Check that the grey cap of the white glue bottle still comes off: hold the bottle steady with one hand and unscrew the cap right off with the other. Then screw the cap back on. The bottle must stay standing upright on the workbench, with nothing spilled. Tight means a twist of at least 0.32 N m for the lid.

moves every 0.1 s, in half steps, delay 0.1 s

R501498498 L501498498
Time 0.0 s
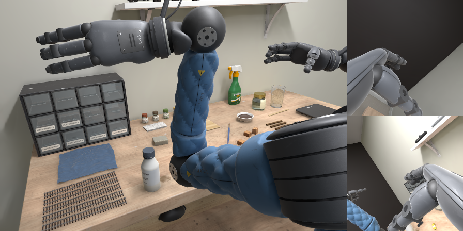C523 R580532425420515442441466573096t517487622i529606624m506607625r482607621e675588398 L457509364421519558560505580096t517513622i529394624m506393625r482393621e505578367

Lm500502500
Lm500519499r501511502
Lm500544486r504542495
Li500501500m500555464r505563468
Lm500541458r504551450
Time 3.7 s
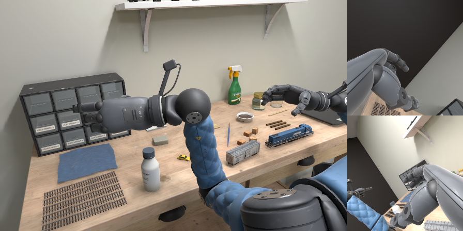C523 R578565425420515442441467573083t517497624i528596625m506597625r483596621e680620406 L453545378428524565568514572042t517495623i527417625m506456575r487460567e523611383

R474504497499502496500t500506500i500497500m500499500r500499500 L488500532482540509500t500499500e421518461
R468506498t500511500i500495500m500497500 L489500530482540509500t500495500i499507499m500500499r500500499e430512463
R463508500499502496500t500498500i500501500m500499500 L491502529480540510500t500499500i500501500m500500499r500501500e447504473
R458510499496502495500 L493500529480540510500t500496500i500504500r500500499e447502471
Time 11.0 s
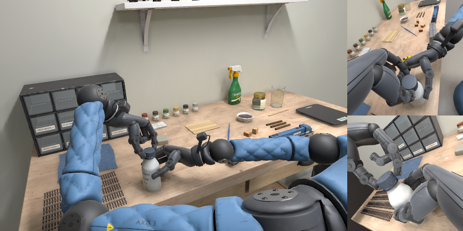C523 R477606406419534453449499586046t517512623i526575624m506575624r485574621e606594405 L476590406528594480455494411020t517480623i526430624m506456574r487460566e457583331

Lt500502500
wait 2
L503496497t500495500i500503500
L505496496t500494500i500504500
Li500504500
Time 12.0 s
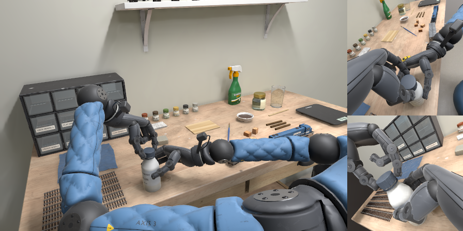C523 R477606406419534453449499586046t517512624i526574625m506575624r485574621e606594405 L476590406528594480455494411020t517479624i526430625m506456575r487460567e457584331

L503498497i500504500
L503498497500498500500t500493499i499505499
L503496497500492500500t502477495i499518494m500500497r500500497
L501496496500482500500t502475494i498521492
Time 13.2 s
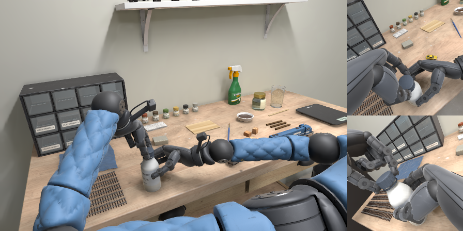C523 R477606406419534452449499586046t517513624i526575625m506575625r485574621e606594405 L476589405534594506534494406014t512475623i525434624m506456567r487460559e455574308

L502498493500426500500
L504498493500428500500m500499498r500499499
L504498493500430500500
L506496492500430500500
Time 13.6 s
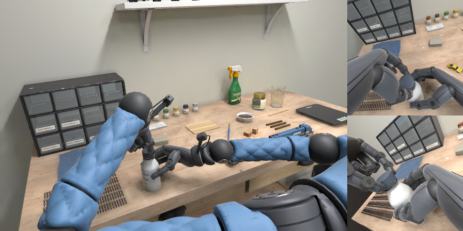C523 R477606405419534452449499586046t517513624i526574625m506575625r485574621e606594405 L476589404526594523577494437014t513476623i525434624m506455564r487458557e455577313

L507496494500434500500e506518577
L507498496501452502500e505500555
L505496495499472502500t509470490i498529487r500499500e502492531
L501496496498488501500t503489498i499510497r500499500
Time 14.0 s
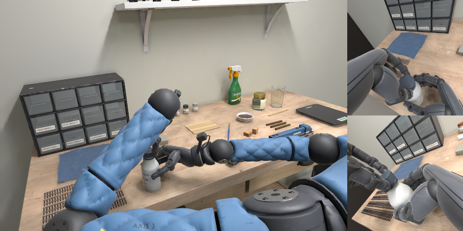C523 R477606405419534452449499586046t517512623i526574625m506575625r485574621e606594405 L477589404515594531596494471015t514476623i525434625m506455563r487458557e455579323

L501498496t499500500i500499500r500501500e499488498
L501498498500504500500t499501500r500501500e497488488
L501498498500506500500t500501500i500499500e496490485
L499498498500510500500t500502500i500499500
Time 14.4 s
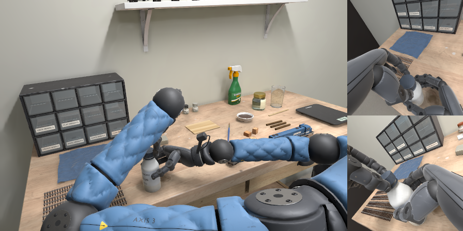C523 R477606405419534452449499586046t517512623i526574625m506575625r485574621e606594405 L476589403513594531597495475018t514478623i526431625m506455563r487458557e455576323

L499496498500520500500t500506500i500495500m500500502r500500502
L498498501499546498500t502508500i501490500m500501505r500501505
L497498503499572498500t503506500i501493500m500500506r500501505
L497496505500584500500t502502500i500497500m500500506r500501506
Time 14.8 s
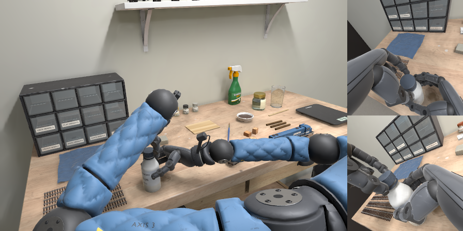C523 R477606405419534452449499586046t517512623i526574625m506575625r485574621e606594405 L476590403521594526587494452028t515484624i526424625m506456567r487459560e454573312

L498496507502586499500m500500506r500501505
L498496509502588499500m500501505
L498494509502588499500r500500502
L502496508502586499500t501499500
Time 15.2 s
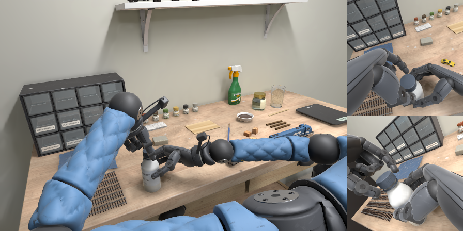C523 R477606405419534452449499586046t517512623i526574625m506575625r485574621e606594405 L475589404533594508540493409029t516485624i526423625m506456574r487460566e455572307

L502498508502586499500t501497500i500503500m500500501r500500501
L504498507502586499500t501495500i500505500
L506496507500582500500t500495500i499505500
L507498504501560502500t500496500i500505500
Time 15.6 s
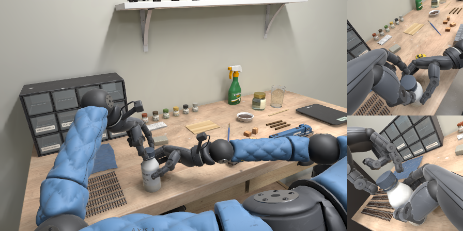C523 R477606405419534452449499586046t517512623i526574625m506575625r485574621e606594405 L476589406533594487477494403024t517482624i526426625m506456575r487460567e455578323

L505498503501536502500t500496500i500505500
L501496498500516500500t500501500i500505500
L502498499i499505500
Lt499499500i500501500
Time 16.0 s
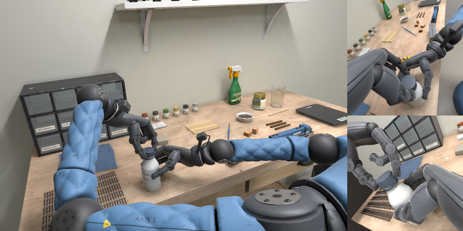C523 R477606406419534452449499586046t517512623i526574625m506575625r485574621e606594405 L476589406529594480455495411020t517481624i525432625m506456575r487460567e456579329

R504506499 L503498497501498502500t500487498i499511497m500500498r500500499
L503498495501490502500t501479495i498518493m500500497r500500497
L501498496500480500500m500500497
L499498496500458500500t503480496i499519494m500500497r500500497
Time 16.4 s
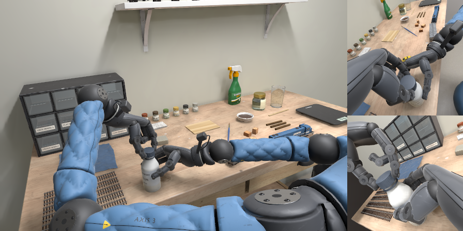C523 R477606406419534452449499586046t517512623i526574625m506575625r485574621e606594405 L476589406529594481459494409016t516478623i525434624m506456573r487460565e456579326

L498496494500438500500t504477494i498523492m500500497r500500497
L498496492500430500500t505473492i498526489m500500497r500500497
L500498492500428500500t506469490i498530487m500500497r500500497
L500498492501426502500t506466488i497533484m500500497r500500497
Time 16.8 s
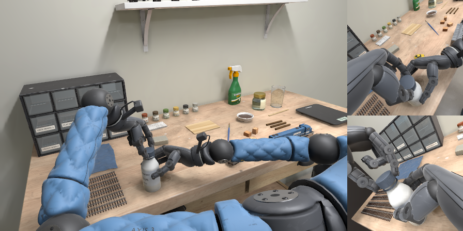C523 R477606406419534452449499586046t517512623i526574625m506575625r485574621e606594405 L476589405534594495503494400015t515477623i525434625m506456569r487460561e454574311

L502496491501426502500t508463485i497536481m500500497
L502498491500426500500t509461485i497537480m500500497r500499498
L502498493500426500500m500500497
L504498493500426500500t510462485m500499498r500499499
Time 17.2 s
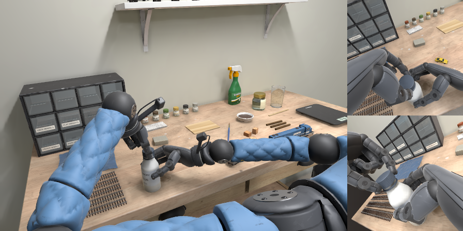C523 R477606405419534452449499586046t517512623i526574625m506575625r485574621e606594405 L476589404532594512549494413014t513476623i525434625m506456566r487460558e455571306

L506498492500426500500
L507498494500426500500m500499499r500499499e499520566
L507498494500432500500
L505498495500450500500
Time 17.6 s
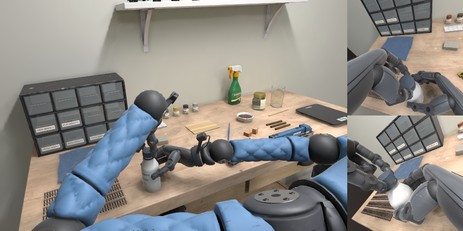C523 R477606405419534452449499586046t517512623i526574625m506575625r485574621e606594405 L476589404521594527588494453015t514476623i525434625m506455564r487458557e454575315

L505498496500470500500
L503498497498486501500
hold
hold
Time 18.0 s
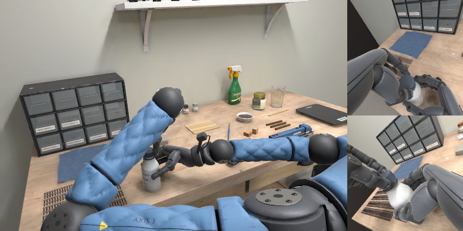C523 R477606405419534452449499586046t517512623i526574625m506575625r485574621e606594405 L476589404513594532597494477015t514476623i525434625m506455563r487458557e455577325

Lt508470490i497530486r500499500
L501498498500502500500t503490498i499511497r500499500
L501498498500504500500t500501500i500499500r500501500
L501498498500508500500i500499500r500501500
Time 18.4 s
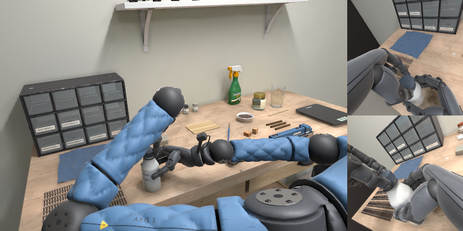C523 R477606405419534452449499586046t517512623i526574625m506575625r485574621e606594405 L476589404513594532597494477016t514477623i525433625m506455563r486457557e455577324

L502498499500512500500t500501500i500499500
L500498500500520500500t500502500i500499500
L499498502500546500500t500505500i500495500m500500502r500500502
L497498503500570500500t501508500i501491500m500501506r500501505
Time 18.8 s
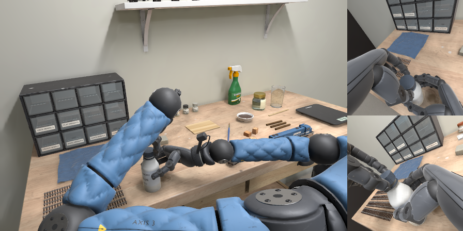C523 R477606405419534452449499586046t517512623i526574625m506575625r485574621e606594405 L476589404518594529593494464020t514480623i526431625m506455563r487458557e455575317

L497496503500582500500t502505500i501493500m500500506r500501505
L498496507502588499500m500500506r500501506
L498496509502588499500t501500500m500500505r500501505
L500494508502588499500m500501505e499502511
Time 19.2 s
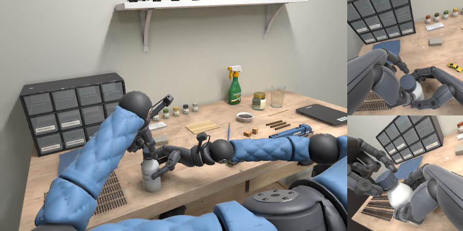C523 R477606405419534452449499586046t517512623i526574625m506575625r485574621e606594405 L476589404531594513555493417030t516485623i526423625m506455571r487460564e455572307

L502494508502588499500t501499500r500500502
L502496508502586499500t501497500i500503500
L504498507502586499500t501495500i500505500
L506496507502580499500i499505500
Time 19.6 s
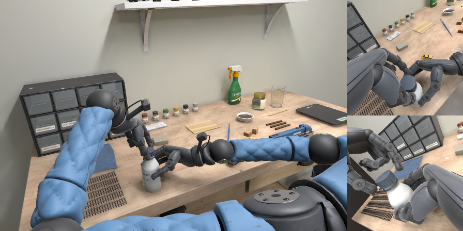C523 R477606405419534452449499586046t517512623i526574625m506575625r485574621e606594405 L476589405534594494501494400028t517484623i526423625m506456574r487460566e454574314

L505498505500560500500t500496500i500506500
L505498503501536502500t500502500i500506500
L502498499501516502500i499506500
Li499506500
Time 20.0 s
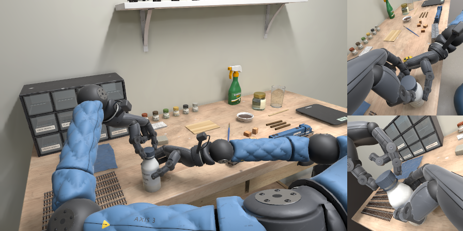C523 R477606406419534452449499586046t517512623i526574625m506575625r485574621e606594405 L476589406528594480455495411022t517482623i525432625m506456575r487460566e456579328

Li499506500
L503498497t500495500i500505499
L503498497500492500500t501482497i499516494m500500498r500500498
L501498496500478500500t503468491i498529486m500500497r500500497
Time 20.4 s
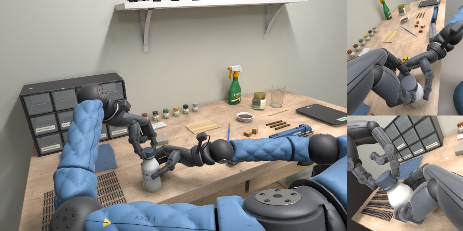C523 R477606405419534452449499586046t517512623i526574625m506575625r485574621e606594405 L476589406528594480455495411020t517482623i525435625m506456574r487460566e456579328

Rt500538490i499479494m500487496 L500496494500458500500t504460486i497536479m500500497
L500496492500440500500m500500497r500500497
L500496492501430502500t508461486i497538479m500500497r500500497
L500496492501426502500t511461486m500500497r500500497
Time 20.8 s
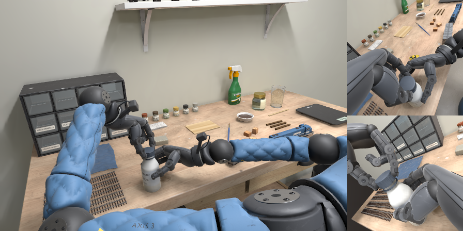C523 R477606405419534452449499586046t517512623i526574625m506575625r485574621e606594405 L476589405533594491489494401015t511478622i525437624m506456570r487460563e454575315

L500498492500426500500t513461486m500500497r500500497
L502498491502426499500
L502498493502426499500t513462486i497539478m500500497r500499497
L504498493500426500500
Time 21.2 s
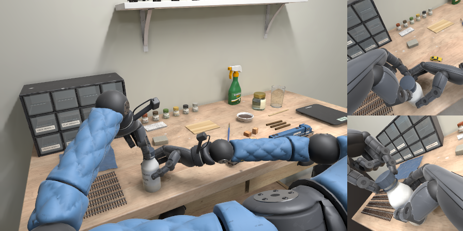C523 R477606405419534452449499586046t516512623i526574625m506575625r485574621e606594405 L476589405532594510544494410015t512477623i525436625m506456567r487460559e455571306

L506498492500426500500
L509498494500426500500m500499498r500499499e499512548
L509498494500428500500
L509498495500432500500
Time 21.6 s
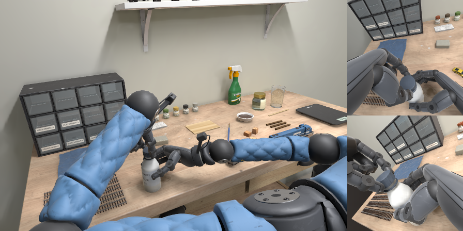C523 R477606405419534452449499586046t516512623i526574625m506575625r485574621e606594405 L476589404524594524581494441015t513478623i525436625m506456565r487459557e454573311

L508496498500450500500
L508496498500470500500e503506541
L505494496499486498500t512461485i497539477r500499500e501496518
L504492499
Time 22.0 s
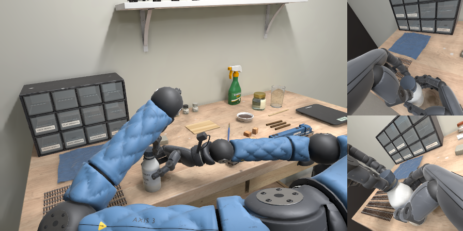C523 R477606405419534452449500586046t516512623i526573625m506575624r485574621e606594405 L476588404513594532597495477016t513478623i525436625m506455564r487458557e455575324

L504494499498500501500
hold
Rt502538490
hold
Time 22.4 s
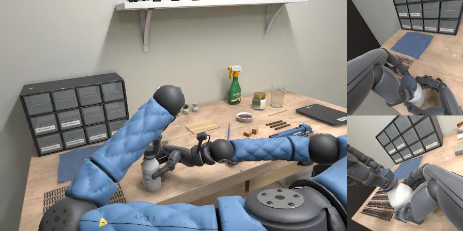C523 R477606406419534452449500586046t516512623i526574625m506575624r485574621e606594405 L476588404513594532597495478016t516478623i525436625m506455564r486457557e455575324

L504496499
L504492499
L504488499e501490504
L504482499501500502500e498488501
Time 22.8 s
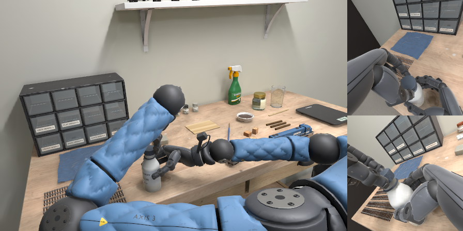C523 R477606406419534452449500586046t516512623i526573625m506574624r485574621e606594405 L476587404513594532597494478016t516478623i525436625m506455564r486457557e455574325

L504478499503500503500e502486506
L505472496505500509500e502486508
L509468494506500515500
L511468495509500516500
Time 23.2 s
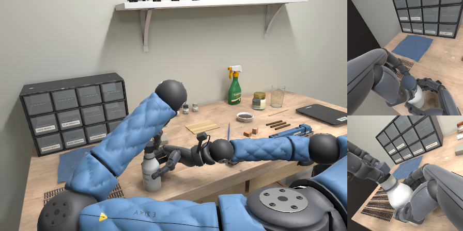C523 R477606406419534452449500586046t517512623i526574625m506574624r485574621e606594405 L477583404509594533597498478016t516479623i525436625m506455564r486457557e455572325

L511472495509500516500e502482508
L509476495506500513500e500476500
L507482496505500509500e499482498
L505490496t510460484
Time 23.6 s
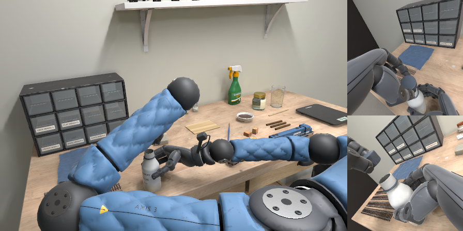C523 R477606406419534452449500586046t517512623i526574625m506574624r485574621e606594405 L478577403498592539597511478016t516479623i525436625m506455564r486457557e455567326

hold
hold
hold
L501502498
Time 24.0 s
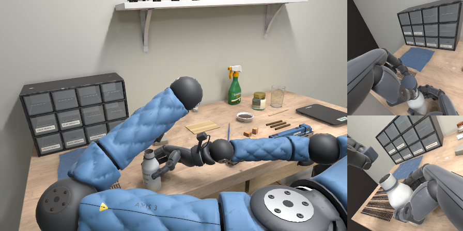C523 R477606406419534452449500586046t517512623i526574625m506574624r485574621e606594405 L479577403497592539597513478017t519479623i525436625m506455564r486457557e455567326

L499508496
L499518496
L499524498
L500526500
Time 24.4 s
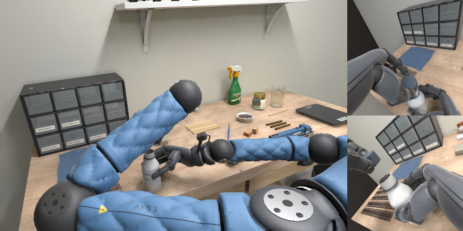C523 R477606406419534452449500586046t517512623i526574625m506574624r485574621e606594405 L478580402497592539597513478017t519479623i525436625m506455564r486457557e455568324

L500524500
L499518498
L499512498
L500508500
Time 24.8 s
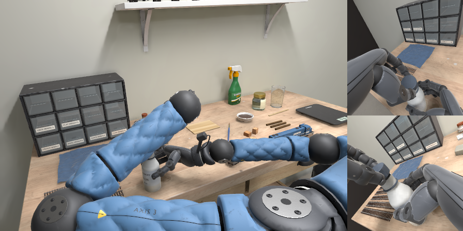C523 R477606406419534452449500586046t517512623i526574625m506574624r485574621e606594405 L477585402497592539597513478017t519479623i525436625m506455564r486457557e455570322

L499504502
L498502501
L496500501t506460484i497539478
L496500501499500498500
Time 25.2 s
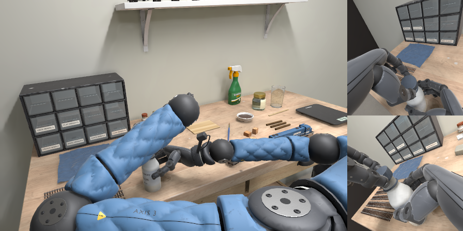C523 R477606406419534452449500586046t517512623i526574625m506574624r485574621e606594405 L477586403497592539597513478017t519479623i525436625m506455564r486457557e455570322

L496500501496500493500
L498500501494500487500
L500500500493500483500
L500500500491500482500
